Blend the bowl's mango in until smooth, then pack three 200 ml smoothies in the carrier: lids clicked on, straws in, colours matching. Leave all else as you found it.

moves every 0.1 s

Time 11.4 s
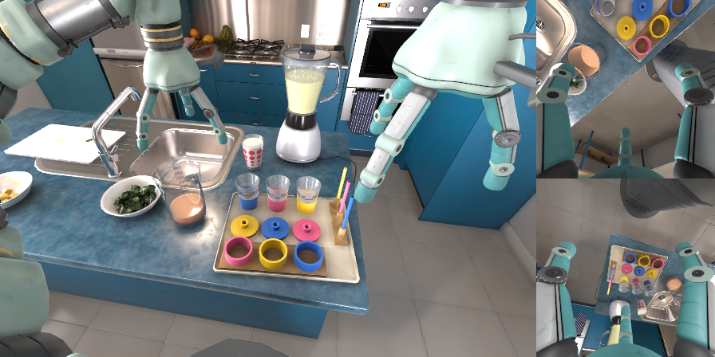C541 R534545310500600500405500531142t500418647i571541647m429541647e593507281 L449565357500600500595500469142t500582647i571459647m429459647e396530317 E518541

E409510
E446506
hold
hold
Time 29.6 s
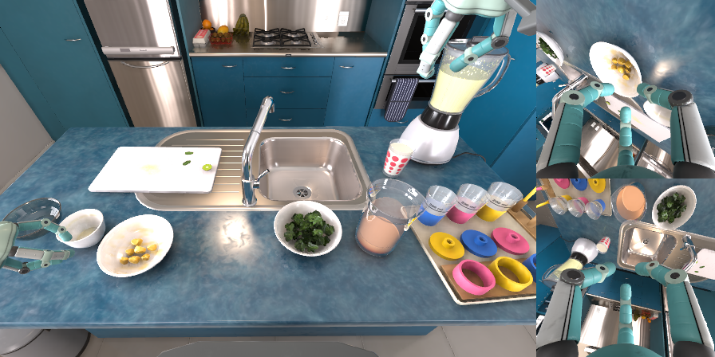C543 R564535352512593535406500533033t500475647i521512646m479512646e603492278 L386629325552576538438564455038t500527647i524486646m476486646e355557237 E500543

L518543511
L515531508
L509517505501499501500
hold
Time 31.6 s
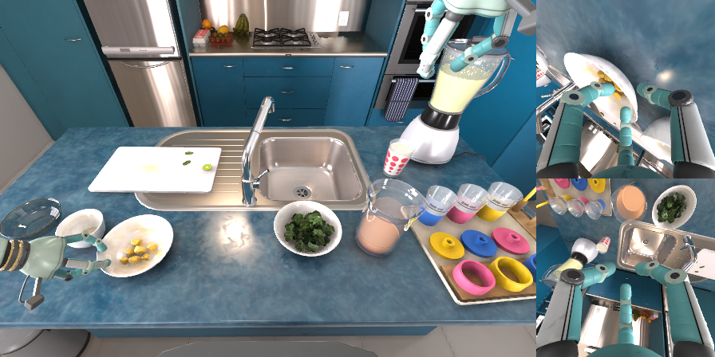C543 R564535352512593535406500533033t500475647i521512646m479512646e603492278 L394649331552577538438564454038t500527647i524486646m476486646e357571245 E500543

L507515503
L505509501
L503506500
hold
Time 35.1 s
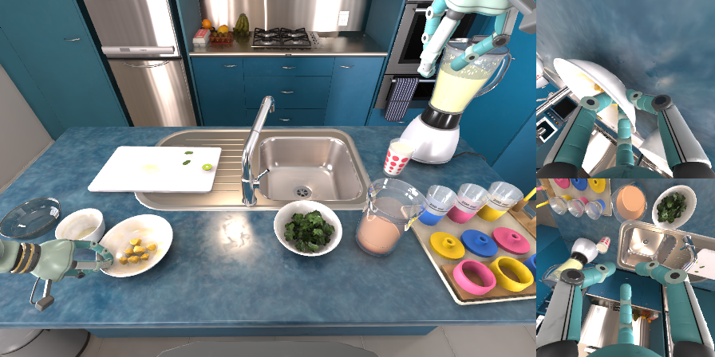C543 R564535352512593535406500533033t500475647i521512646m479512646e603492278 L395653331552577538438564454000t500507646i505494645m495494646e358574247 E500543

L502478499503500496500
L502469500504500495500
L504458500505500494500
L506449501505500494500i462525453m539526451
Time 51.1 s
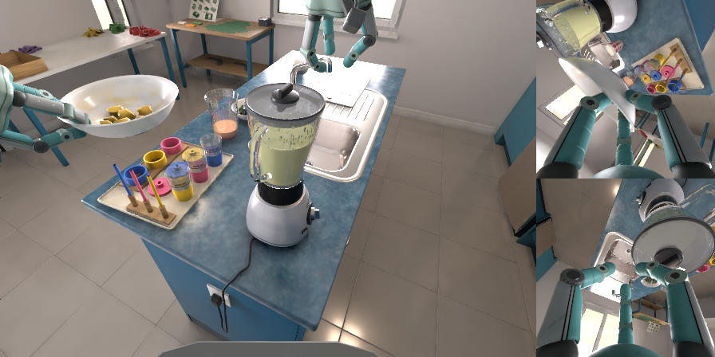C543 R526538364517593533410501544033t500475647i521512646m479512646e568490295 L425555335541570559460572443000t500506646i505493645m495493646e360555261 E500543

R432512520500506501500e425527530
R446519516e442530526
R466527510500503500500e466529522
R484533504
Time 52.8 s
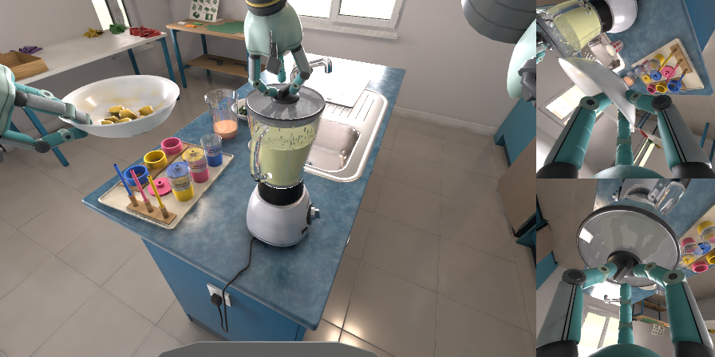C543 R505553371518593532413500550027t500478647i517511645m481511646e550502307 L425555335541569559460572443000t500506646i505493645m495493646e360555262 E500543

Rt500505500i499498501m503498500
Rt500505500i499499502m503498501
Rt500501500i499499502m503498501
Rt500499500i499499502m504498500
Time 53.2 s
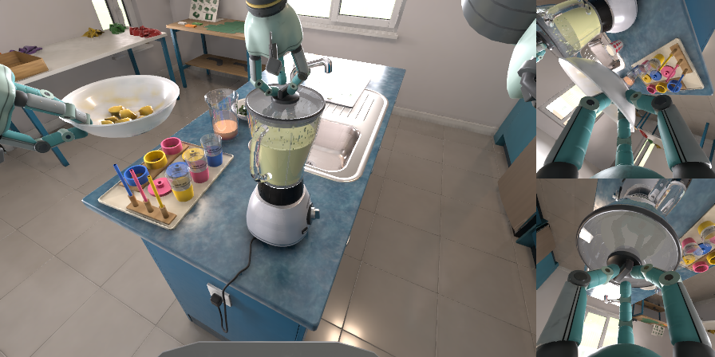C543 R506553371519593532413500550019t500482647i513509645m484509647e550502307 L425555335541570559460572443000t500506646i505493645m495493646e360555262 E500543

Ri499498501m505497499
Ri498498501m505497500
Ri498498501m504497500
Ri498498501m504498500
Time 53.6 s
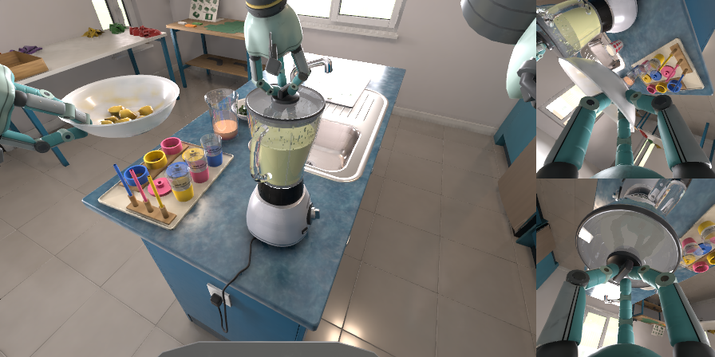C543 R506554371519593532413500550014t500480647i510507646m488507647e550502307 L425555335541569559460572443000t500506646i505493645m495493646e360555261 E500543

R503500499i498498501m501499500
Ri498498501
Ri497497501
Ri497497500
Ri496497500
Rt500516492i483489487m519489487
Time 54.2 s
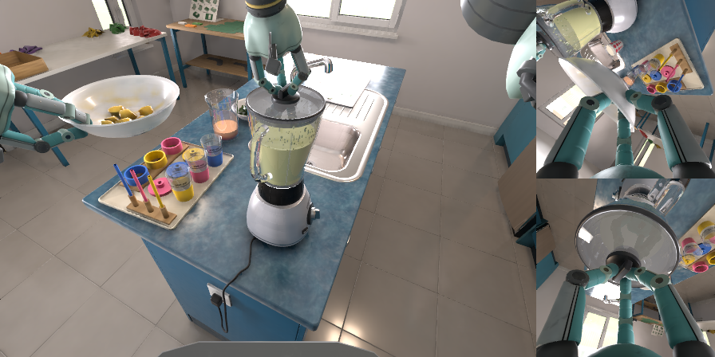C543 R505554371519593532413500550011t500480647i506505647m489506647e550502307 L425555335541569559460572443000t500506646i505493645m495493646e360555262 E500543

Rt500530482i468480469m535480469
R504499499t500539471i461475449m541476452
R503495498t500537473i462476452m539477454
R503491498
R503483498
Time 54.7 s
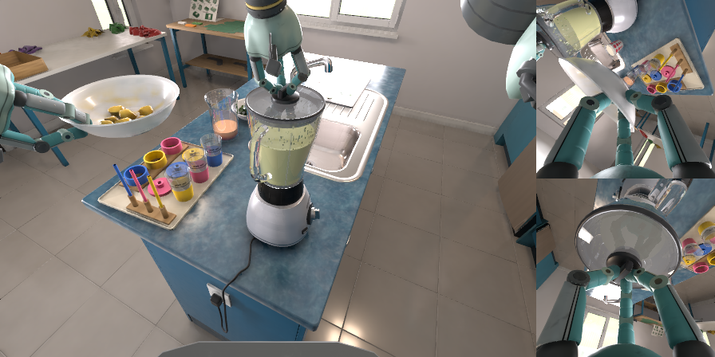C543 R506554371519593532413501550004t500483645i504505645m494505645e550502307 L425555335541570559460572443000t500506646i505493645m495493646e360555261 E500543

R503474498501500500500
R502465498m538477455
R501469497t500534476i464477456m537478458
R501474497t500529481i468479465m533480467
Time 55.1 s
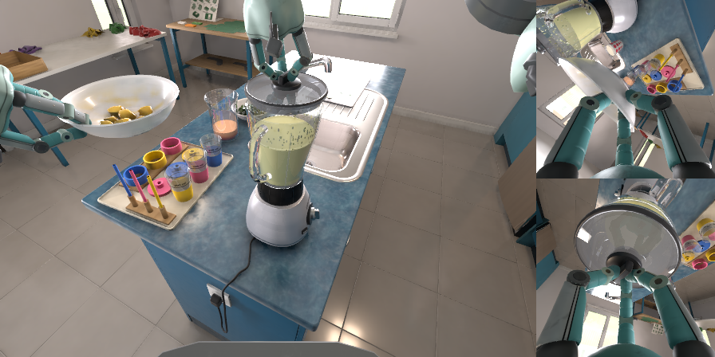C543 R506547371519593532413500550004t500483645i503505645m494505645e548500305 L425555335541570559460572443000t500506646i505493645m495493646e360555261 E500543

R501480498t500531479i466478462m534479464
Rt500534476i464477456m537478458
Rt500536474i463476453m538477455
R502497498
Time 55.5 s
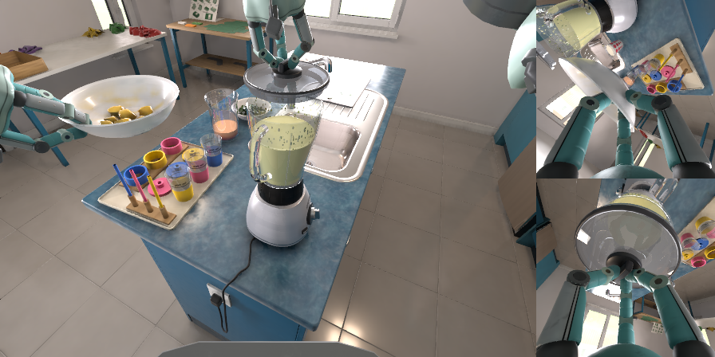C543 R506542371519593532413500550004t500483645i503505645m494505645e546499304 L425555335541570559460572443000t500506646i505493645m495493646e360555261 E500543

hold
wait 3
R502499497
hold
hold
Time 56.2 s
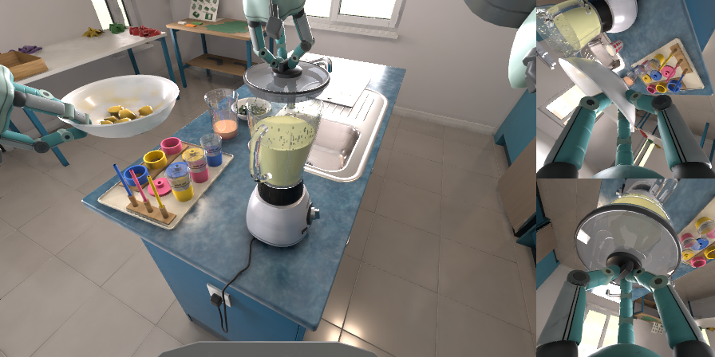C543 R506542371519593532413500550004t500483645i503505645m494505645e546498304 L425555335541570559460572443000t500506646i505493645m495493646e360555261 E500543

R502498497
hold
hold
R502491498
R506485497 L503497498
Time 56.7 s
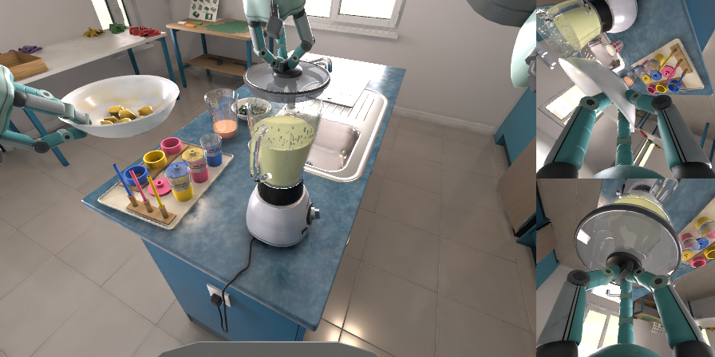C543 R506541370519593532413500550004t500483645i503505645m494505645e546498303 L425555335541570559460572443000t500506646i505493645m495493646e360555261 E500543

R522483492 L509496497500500499500
R542486487 L520493495500500498500
R563491481 L539489493498501496500
R576495478 L557484491497501495500
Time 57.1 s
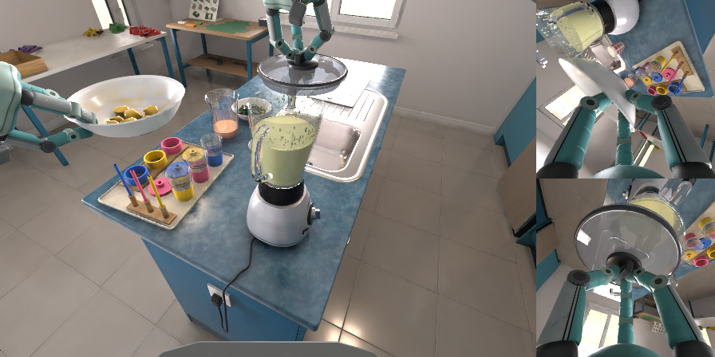C543 R515537368519593533413500550004t500483645i503505645m494505645e556495301 L430554334542570558461572442000t500506646i505493645m495493646e362554264 E500543

R583497476 L572481489496501494500
R584499475 L579480488495501493500
R583499475 L581480488495501493500
R582499475 L581480489494501492500
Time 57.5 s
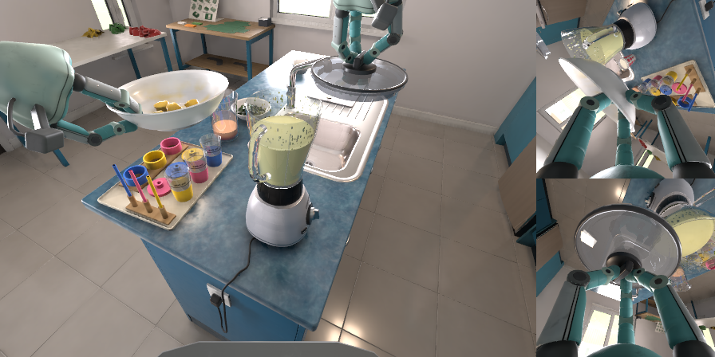C543 R539537362518593533413500550004t500483645i503505645m494505645e580493295 L451549332547570554465571438000t500506646i505493645m495493646e369548281 E500543

R581498475 L581482492493502490500e551476556
R582499475 L581483496491502488500e556482555
R582499475 L583485500489502487500e559488553
R583499475 L583487503488502486500e561494549
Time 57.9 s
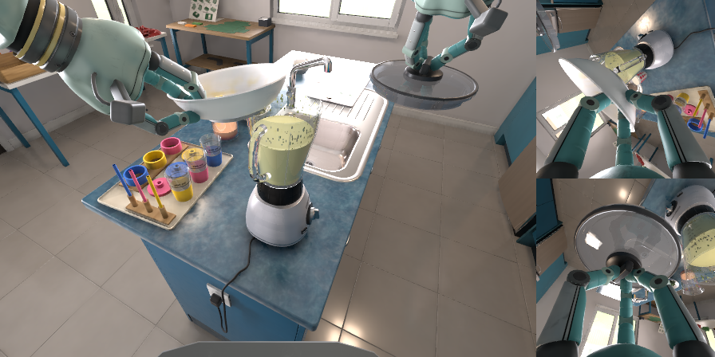C543 R564537355519593533413500550004t500483645i503505645m494505645e601497285 L476545331555570546471568432000t500506646i505493645m495493646e385540298 E500543

R580499476 L584488505488502485500e563499545
R575499477 L583489506487503484500e564506541
R559499481 L580490506487503484500
R542498486 L574490506488503485500
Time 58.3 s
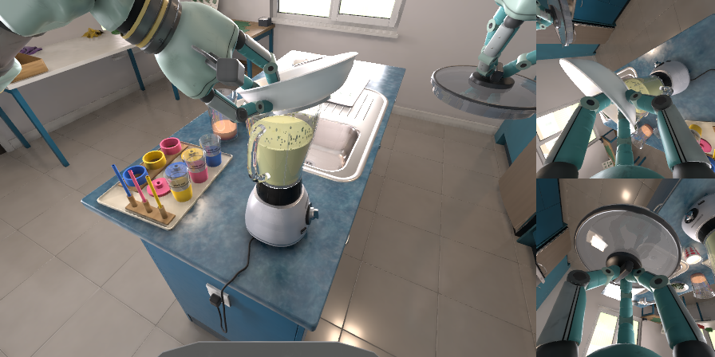C543 R586537349518593533413499550004t500483645i503505645m494505645e616504275 L501542333566567535479561423000t500506646i505493645m495493646e403539311 E500543

R524498491 L560492504491502487500
L543493503494501490500
L524495501
L510496500499500496500
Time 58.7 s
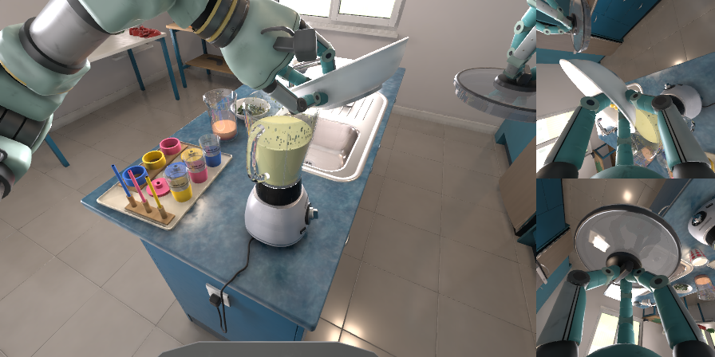C543 R593537347518593532413500550004t500483645i503505645m494505645e619506272 L518540334573562528484555418000t500506646i505493645m495493646e415541316 E500543

L502497498
hold
hold
hold
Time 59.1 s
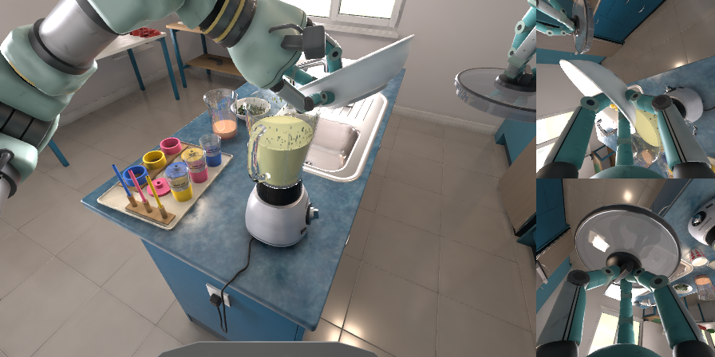C543 R593537347519593532413500550004t500483645i503505645m494505645e619506272 L519540334574562527485555418000t500506645i504493645m495493646e417541317 E500543

hold
hold
R497498499
R495497499 L496498498
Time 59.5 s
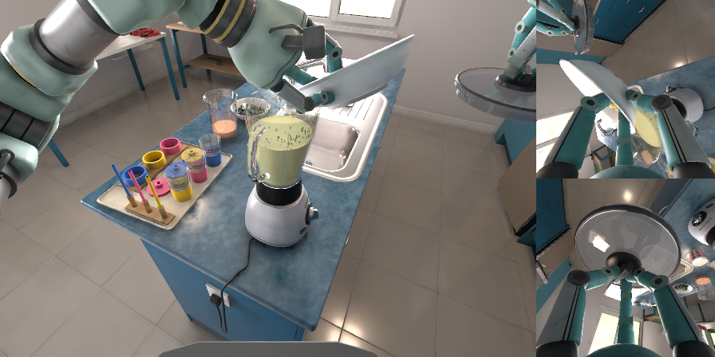C543 R593537347519593532413500550004t500483645i503505645m494505645e619506272 L519540334574562527485555418000t500506645i504493645m495493646e417541317 E500543

hold
L496498497
R497498498
hold
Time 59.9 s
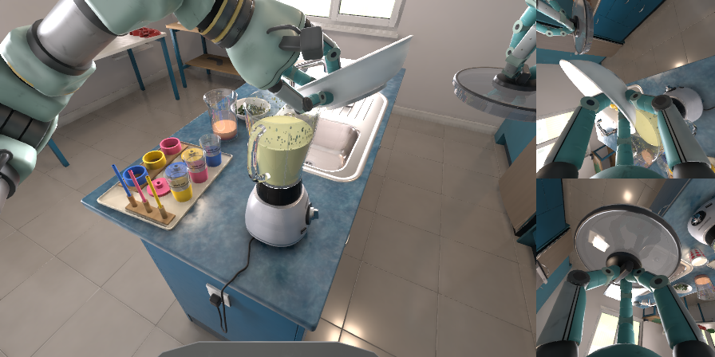C543 R592537347519593532413500550004t500483645i503505645m494505645e619505273 L519540334574562527485555418000t500506645i504493645m495493646e416541317 E500543

hold
L497497499499500497500
L495497501496500495500
L493498504492501490500
L490498506487502485500e493537501
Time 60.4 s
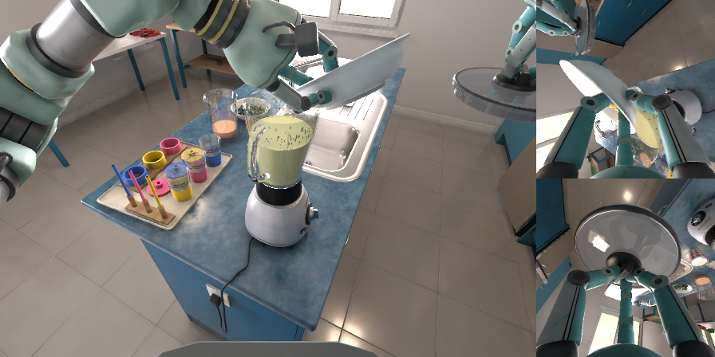C543 R592537347519593532413500550004t500483645i503505645m494505645e619505273 L518540335576560525486552416000t500506645i504493645m495493646e415543317 E500543

L488498508484502481500
L487497509482502479500
L486493510482502479500
L485490510482502479500
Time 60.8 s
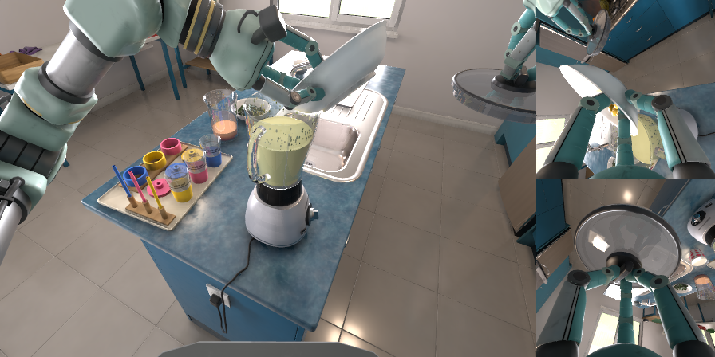C543 R592537347519593532413500550004t500483645i503505645m494505645e619506273 L515540337587548513493538408000t500506646i504493645m495494646e412557316 E500543

L485487510484502481500i463527454
L485488510486502482500
L487489509488502484500
L487490508489502486500
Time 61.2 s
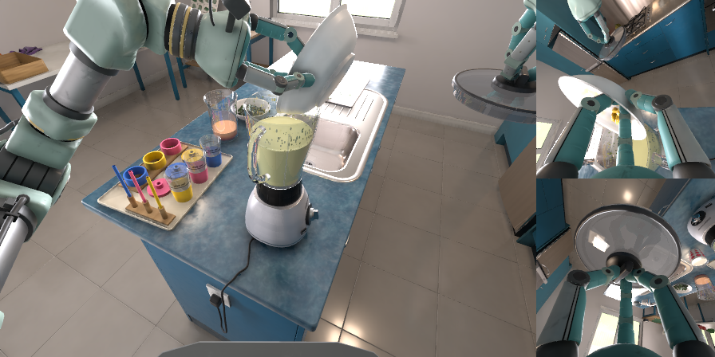C543 R592537347519593532413500550004t500483645i503505645m494505645e619506273 L512536341595532504497523403000t500507646i503493644m494495646e410565315 E500543

L488490507490502487500i465527455
L488490507491502488500
L489491507491501488500t500463468i465527456
L489491507491501488500
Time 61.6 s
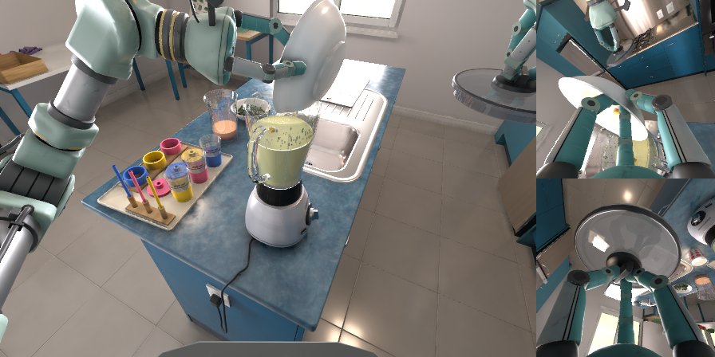C543 R592537347519593532413500550004t500483645i503505645m494505645e619506273 L508534343598520500497512401000t500507646i502493644m494495646e409571314 E500543

L489493507491501488500
L488493507491502487500
L488494508491502487500i466527456
L487495508491502487500
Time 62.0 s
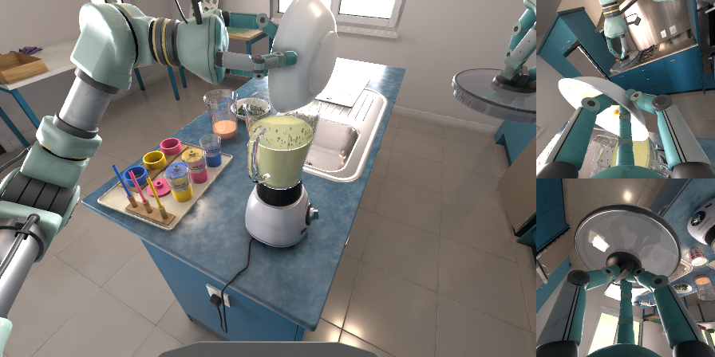C543 R592537347519593532413500550004t500483645i503505645m494505645e619506273 L505532346600507497497502400000t500507646i502493644m494495646e410576313 E500543

L488495508491501488500
L488496508491501489500i466528456
L490496506493501490500t499463468
L492497504495501493500t499463468
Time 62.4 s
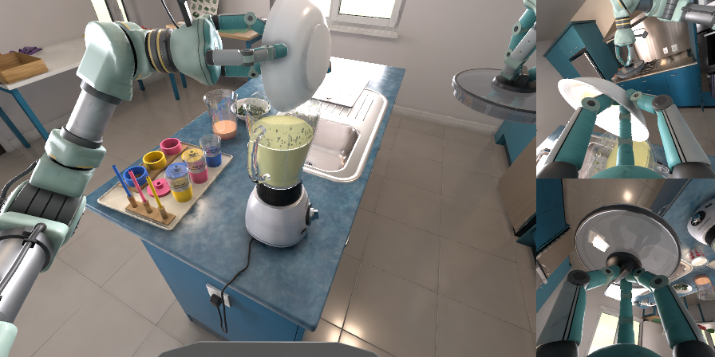C543 R592537347519593532413500550004t500483645i503505645m494505645e619506273 L502531349600495495495492400000t500507646i502493644m494496646e410581311 E500543

Lt499463468
L497497499499500497500t499462468
Lt499462468i467528457
L499498498t499462467
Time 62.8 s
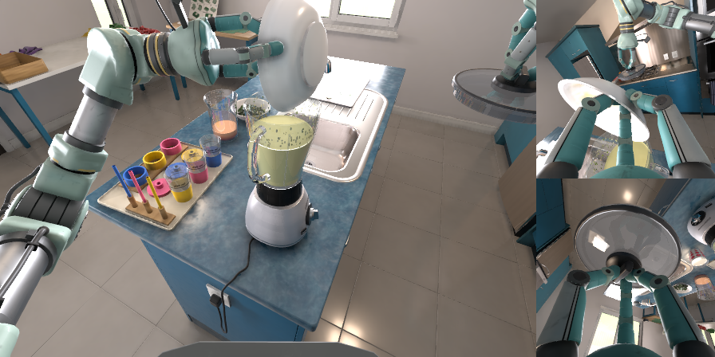C543 R592537347519593532413500550004t500483645i503505645m494505645e619506273 L501530350600492495494490401000t500508646i502493644m494496646e411583311 E500543

Lt499462467
Lt499462467
L499498498t499462467
Lt499462467i467529457
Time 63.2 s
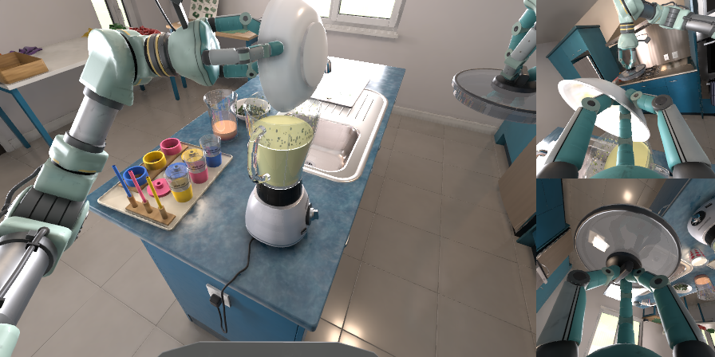C543 R592537347519593532413500550004t500483645i503505645m494505645e619506273 L501530350600491495494490401000t500508646i502493644m494496646e411583311 E500543

Lt499462467
Lt499462467
Lt499462466
Lt499462466
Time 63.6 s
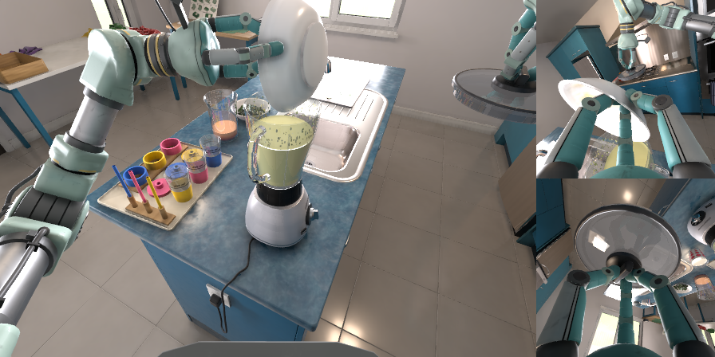C543 R592537347519593532413500550004t500483645i503505645m494505645e619506273 L501530350600491495494490401000t500508646i502493644m494496646e411583311 E500543

Lt499462467i468529458
L499498497t499462467
Lt499462466
Lt498462466
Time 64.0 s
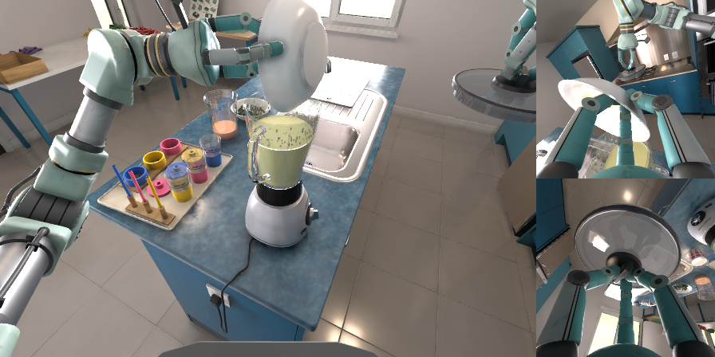C543 R592537347519593532413500550004t500483645i503505645m494505645e619506273 L501530349600491495494490401000t500508646i502493644m494496646e411583311 E500543

Lt498462466
Lt498462466i468530458
Lt498462466
Lt498462466
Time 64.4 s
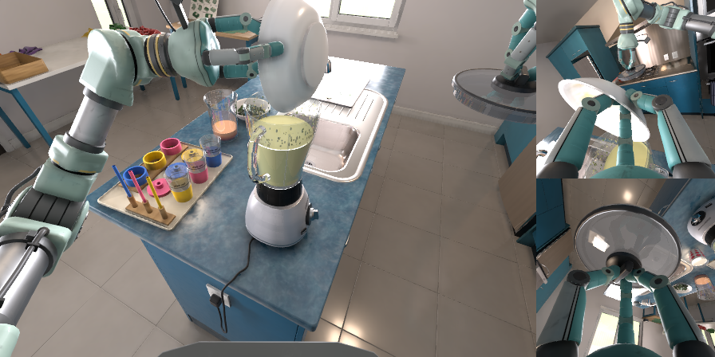C543 R592537347519593532413500550004t500483645i503505645m494505645e619506273 L501530349600491495494490401000t500508646i502493644m494496646e411583311 E500543

L500498497502500501500t498462466
L503499495505500504500t498462466
L508500491510499509500t498462466i469530458
L514502485515498516500t498462466
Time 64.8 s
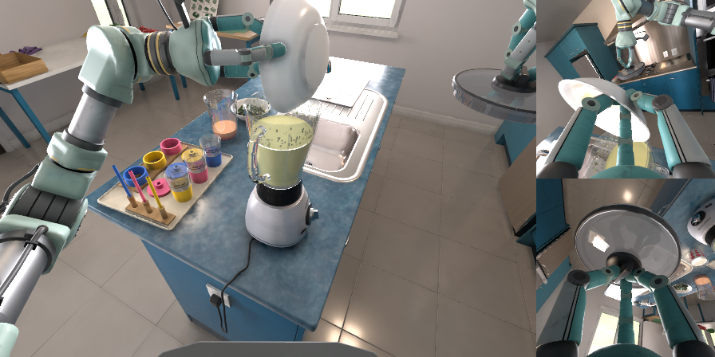C543 R592537347519593532413500550004t500483645i503505645m494505645e619506273 L502531349600495495495493400000t500508646i502493644m494496646e410581311 E500543

L519504480521497522500t498462466i469530459e499466509
L522505476524496526500t498461466e500458510
L523506475526496528500t498461466e502453510
L522506475527496529500t498461465e504451509
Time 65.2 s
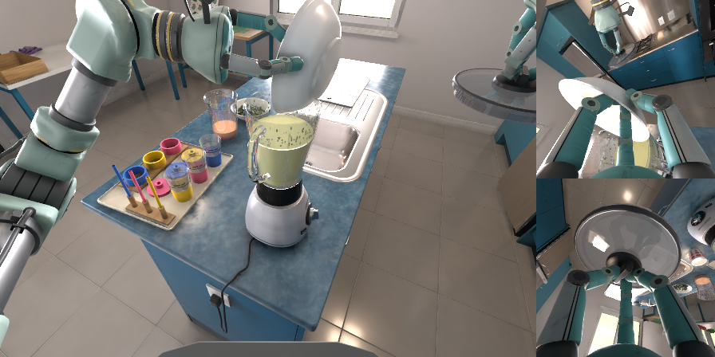C543 R592537347519593532413500550004t500483645i503505645m494505645e619505272 L509533343598521500497513401000t500508646i502493644m494496646e409570314 E500543

L510507476528496529500t498461465
L491509477528496529500t498461465
L466510479528495529500t498461465
L442511481528495529500t498461465i469530460
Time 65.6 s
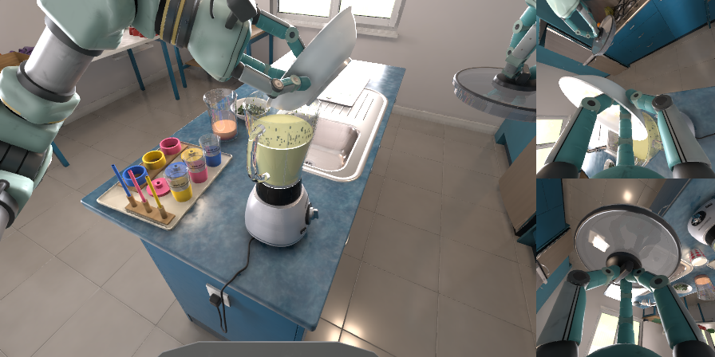C543 R592537347519593532413500550004t500483645i503505645m494505645e618505272 L509537337586549514493539408000t500508646i503494644m494496646e406554314 E500543

L425511482528496529500t498461465
L417512482528496529500t498461465e445475463
L415513483528496528500t498461465i469530460e446483459
L416514484527496527500t498461465e448491456
